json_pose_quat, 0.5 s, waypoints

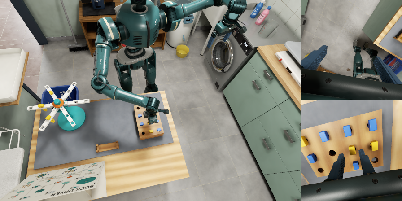R 541 -181 121, 0 0 -100, 96 -28 0, 34. L 414 302 463, 0 0 -100, 0 -100 0, 110. Base. Camera 847 -429 1070, -39 29 -87, 49 87 7
{"right": {"position": [0.541, -0.181, 0.121], "rotation": [0.000, -0.800, -0.599, 0.001], "gripper": 0.034}, "left": {"position": [0.414, 0.302, 0.463], "rotation": [0.000, -1.000, 0.000, 0.000], "gripper": 0.110}, "base": [0.000, 0.000, 0.000]}

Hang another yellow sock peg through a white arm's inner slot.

{"right": {"position": [0.542, -0.185, 0.084], "rotation": [0.000, -0.801, -0.598, -0.001]}}
